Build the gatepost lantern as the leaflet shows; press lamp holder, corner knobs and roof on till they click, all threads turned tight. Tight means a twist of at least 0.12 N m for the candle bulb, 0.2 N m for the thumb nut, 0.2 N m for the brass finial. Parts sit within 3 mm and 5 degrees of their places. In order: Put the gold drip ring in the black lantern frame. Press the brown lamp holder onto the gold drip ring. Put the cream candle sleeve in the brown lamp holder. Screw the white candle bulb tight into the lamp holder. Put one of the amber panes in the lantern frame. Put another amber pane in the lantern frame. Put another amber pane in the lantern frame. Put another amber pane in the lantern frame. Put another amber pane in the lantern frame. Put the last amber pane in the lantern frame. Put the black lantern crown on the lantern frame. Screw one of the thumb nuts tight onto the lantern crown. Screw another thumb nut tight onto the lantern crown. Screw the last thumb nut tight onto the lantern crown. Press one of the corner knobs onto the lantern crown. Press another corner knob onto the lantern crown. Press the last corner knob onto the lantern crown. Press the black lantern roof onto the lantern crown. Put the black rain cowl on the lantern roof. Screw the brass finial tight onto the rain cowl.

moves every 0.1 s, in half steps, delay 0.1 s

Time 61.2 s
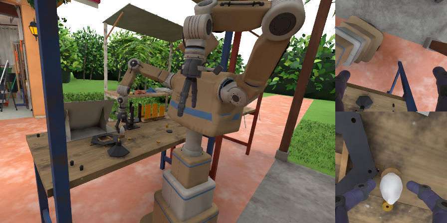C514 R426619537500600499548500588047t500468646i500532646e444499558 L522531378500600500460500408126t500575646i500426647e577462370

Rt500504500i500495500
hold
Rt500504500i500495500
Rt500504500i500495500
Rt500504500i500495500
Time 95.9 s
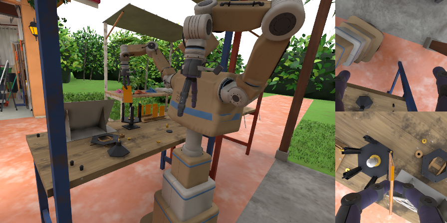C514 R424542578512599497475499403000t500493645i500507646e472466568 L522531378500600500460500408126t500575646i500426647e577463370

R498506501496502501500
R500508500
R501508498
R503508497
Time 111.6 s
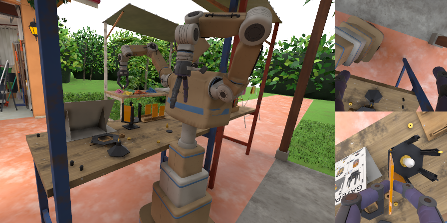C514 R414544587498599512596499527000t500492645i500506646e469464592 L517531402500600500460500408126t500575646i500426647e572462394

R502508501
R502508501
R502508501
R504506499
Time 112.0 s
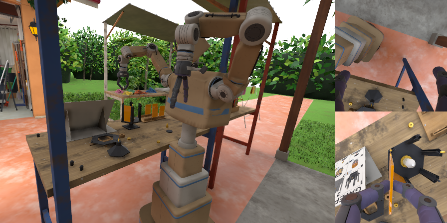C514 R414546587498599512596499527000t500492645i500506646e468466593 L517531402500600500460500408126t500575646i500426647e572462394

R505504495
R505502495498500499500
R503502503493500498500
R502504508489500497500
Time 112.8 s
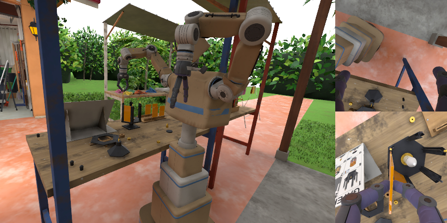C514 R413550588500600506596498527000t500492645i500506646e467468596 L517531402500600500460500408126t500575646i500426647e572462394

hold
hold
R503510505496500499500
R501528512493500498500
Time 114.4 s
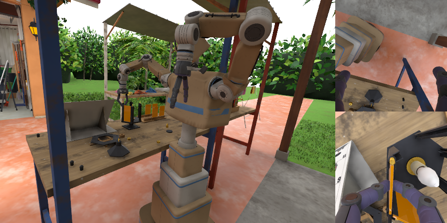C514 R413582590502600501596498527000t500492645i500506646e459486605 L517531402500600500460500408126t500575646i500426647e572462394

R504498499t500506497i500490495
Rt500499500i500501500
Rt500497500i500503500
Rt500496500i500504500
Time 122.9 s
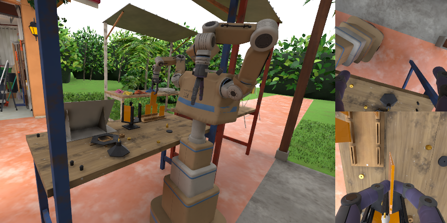C514 R475555634497600498572501430000t500493645i500507646e531475641 L538531424500600500460500408126t500575646i500426647e592463417

R463436398492500502500
R453436399492500502500
R444436403
R438438406493500504500e430472460
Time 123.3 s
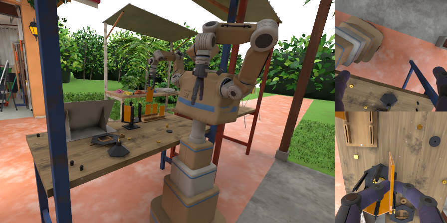C514 R467542612494600496572501431000t500493645i500507646e523468635 L538531424500600500460500408126t500575646i500426647e593463417

R438446413493500504500
R443462422493500504500
R449484433
R456506443e437508479
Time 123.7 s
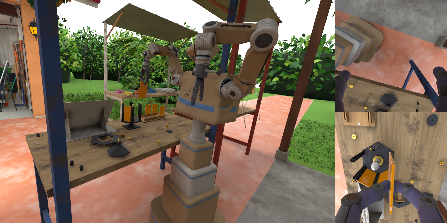C514 R452531591493599493572501431000t500493645i500507646e506461622 L538531424500600500460500408126t500575646i500426647e593462417

R470530462497500503500e444524500
R482546478
R494542491
R499528496
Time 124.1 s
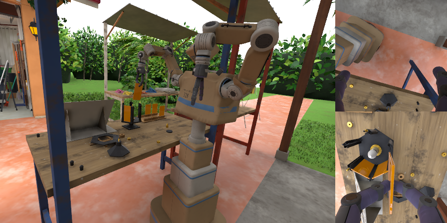C514 R447537584492599492572500431000t500493645i500507646e498464622 L538531424500600500460500408126t500575646i500426647e593463417

R502514499
R504504499
R504498499
hold
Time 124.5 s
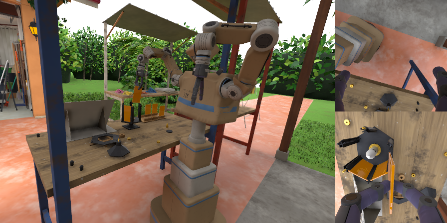C514 R446542583492599492572500431000t500493645i500507646e496466624 L538531424500600500460500408126t500575646i500426647e593463417

hold
R505500505498500499500
R506502509495500497500
R506504509495500495500
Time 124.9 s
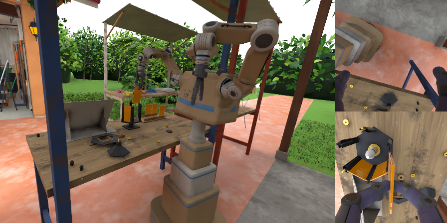C514 R446542584492599490572499431000t500493645i500507646e496467624 L538531424500600500460500408126t500575646i500426647e593463417

R506504509495500495500
R505506505
R504506501
R504508499
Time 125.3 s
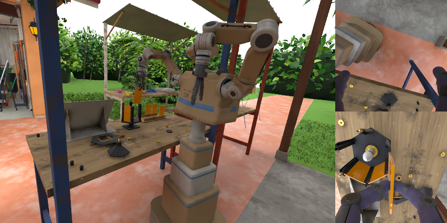C514 R447544585495599487572495431000t500493645i500507646e496469627 L538531424500600500460500408126t500575646i500426647e593463417

R504508499
R501508498
R501508498
R502508499
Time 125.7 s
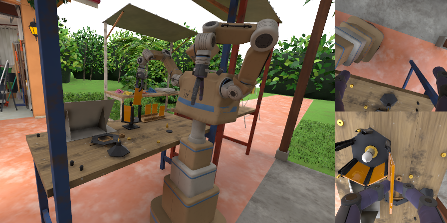C514 R447546585495599488572495431000t500493645i500507646e495470627 L538531424500600500460500408126t500575646i500426647e593463417

R505506503
R507502502
R504502501503500497500
R499502496507500494500
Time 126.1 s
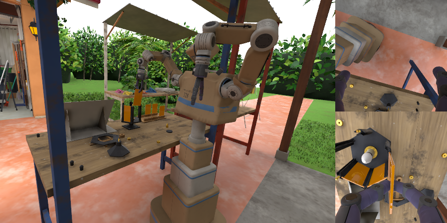C514 R447548585495599488572495431000t500493645i500507646e495471628 L538531424500600500460500408126t500575646i500426647e593463417

R496504491508500492500
R498506492
R499506496503500497500
R502504499
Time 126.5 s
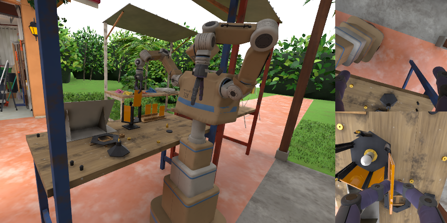C514 R446550584500600492572495431000t500493645i500507646e491469623 L538531424500600500460500408126t500575646i500426647e593463417

hold
hold
hold
R498510494503500497500
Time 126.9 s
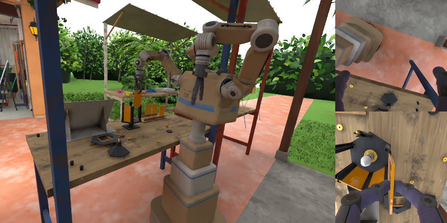C514 R446550584500600493572495431000t500493645i500507646e490469622 L538531424500600500460500408126t500575646i500426647e593463417

R494528491505500495500
R494540491503500497500
R498550494502500499500
R504560499
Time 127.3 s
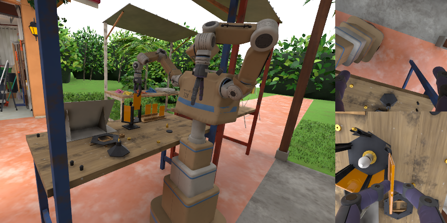C514 R444558582503600496572495431000t500493645i500507646e486470619 L538531424500600500460500408126t500575646i500426647e593463417

R504568501
R502570501500500500500
R502564499
R504554499
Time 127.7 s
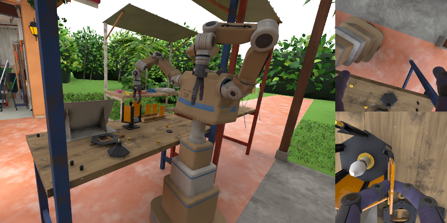C514 R445573583504600496572495431000t500493645i500507646e479477620 L538530424500600500460500408126t500575646i500426647e593463417

R504542499
R504526499
R504516501
R504506499
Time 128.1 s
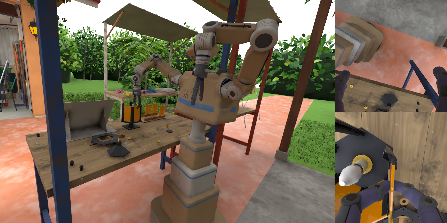C514 R445582583504600496572495431000t500493645i500507646e475482619 L538531424500600500460500408126t500575646i500426647e593463417

R504500499t500517491i500473484
Rt500506497i500490495
Rt500499500i500501500
Rt500497500i500503500
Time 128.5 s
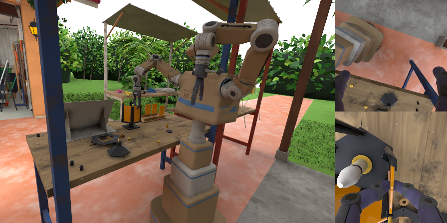C514 R445583583504600496572495431000t500492645i500507646e475483620 L538531424500600500460500408126t500575646i500426647e593463417

Rt500496500i500505500
Rt500494500i500507500
R502498499t500495501
hold
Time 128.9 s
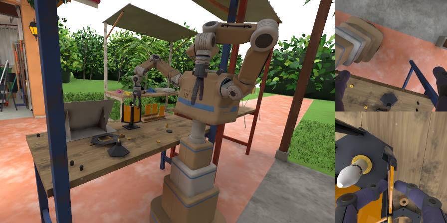C514 R445583583504600496572495431011t500486645i500513646e475483620 L538531424500600500460500408126t500575646i500426647e593463417

hold
hold
R504470501
R504442501t500498500i500501500
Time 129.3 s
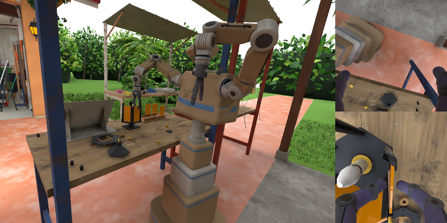C514 R445582583504600496572495431015t500484646i500516646e475483619 L538531424500600500460500408126t500575646i500426647e593463417

R503428503
R505426511t500499500
R509438533
R512456561
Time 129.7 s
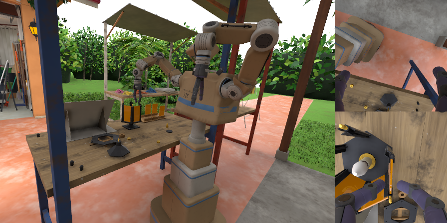C514 R445568585503600496572495431017t500482646i500517646e481477621 L538531424500600500460500408126t500575646i500426647e593463417

R513478590502500499500
R517494613502500501500
R520508623
R522514623504500501500
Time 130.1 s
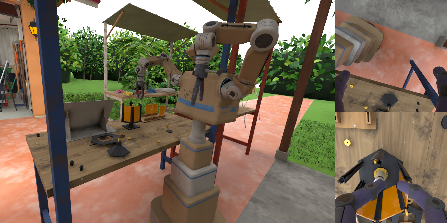C514 R447564605502600495572495431017t500483646i500517646e491477631 L538531424500600500460500408126t500575646i500426647e593463417

R522514623
R522514623
R523514626504500501500
R521514627507500502500
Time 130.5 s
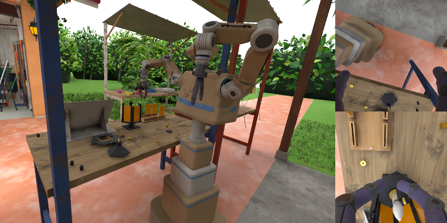C514 R451568631502600496572496431017t500483646i500517646e501481639 L538531424500600500460500408126t500575646i500426647e593463417

R520514625
R520514623
R522516623505498503500
R521520621
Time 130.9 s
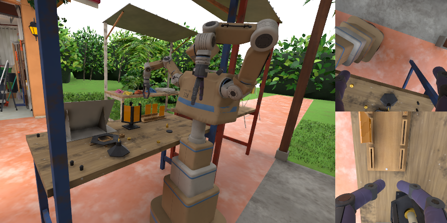C514 R454572658501600497572497431017t500483646i500517646e503482642 L538531424500600500460500408126t500575646i500426647e593463417

R519524613
R517532597506500500500
R514540569
R510542545
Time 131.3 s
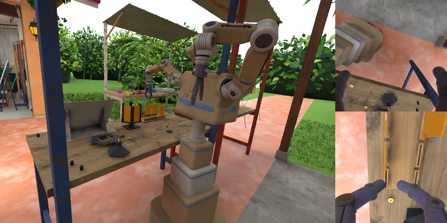C514 R457579680500600498572499431017t500483646i500517646e498489643 L538531425500600500460500408126t500575646i500426647e593463417

R507536525
R503528510
R502516501
hold
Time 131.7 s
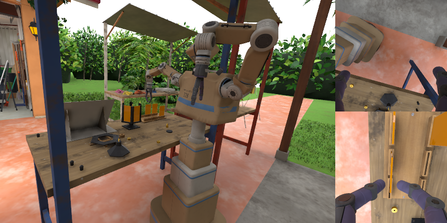C514 R457586685500600499572499431017t500483646i500517646e496496645 L538531424500600500460500408126t500575646i500426647e593463417

hold
hold
R504514499
R504534499501502502500
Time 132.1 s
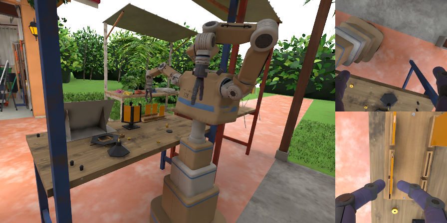C514 R457587685500600500572500431017t500483646i500517646e496497645 L538531424500600500460500408126t500575646i500426647e593463417

R504544499
R504540499
R504530499
R502520499
